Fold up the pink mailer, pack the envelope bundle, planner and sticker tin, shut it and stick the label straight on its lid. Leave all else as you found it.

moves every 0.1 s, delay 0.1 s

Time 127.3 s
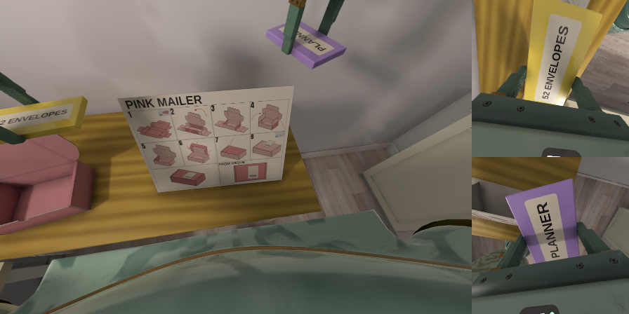C562 R533543335500600501580499560088e595494298 L398556297500600501528501404079e361523239 E492562

R490507448499481500500 L508503460
R489507448499481500500 L506502474
R489507449499481501500
R489507449499481501500
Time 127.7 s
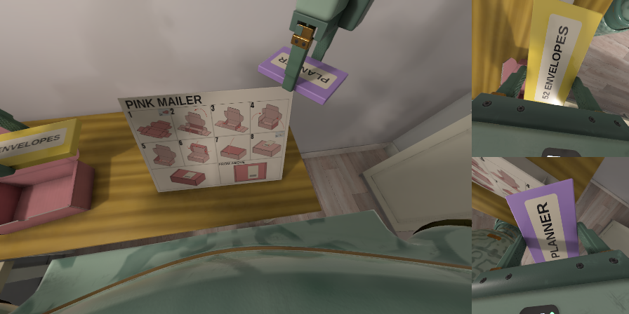C562 R528546314500600501561499579088e599494295 L401557287500600500529500404079e360525231 E492562

R491507452499482500500
R494504469499488500500 L500499499
R497501487
hold
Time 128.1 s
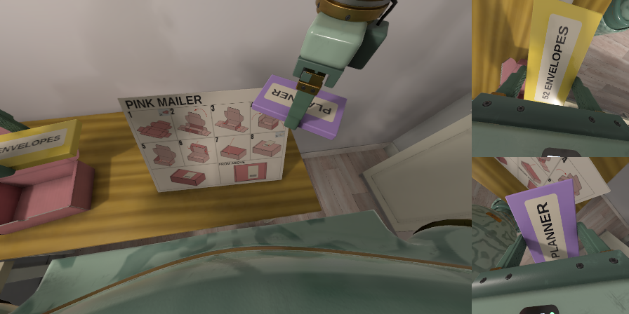C562 R526548301500600500547500588088e598493295 L401557287500600500529500404079e360525231 E492562

hold
L484515499
L467531499
L457538497
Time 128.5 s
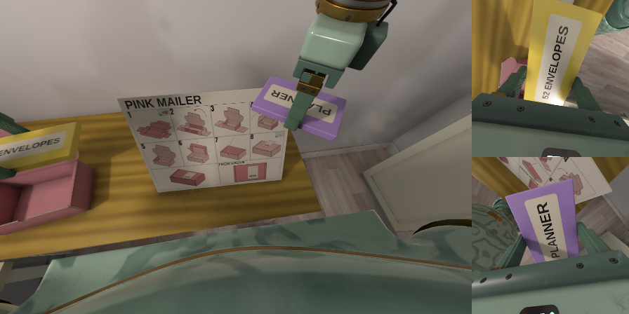C562 R526548301500600500547500588088e598493295 L394564287500600500529500404079e359528226 E492562

L456536496501500500500
L455533494
L453531492
L451529490
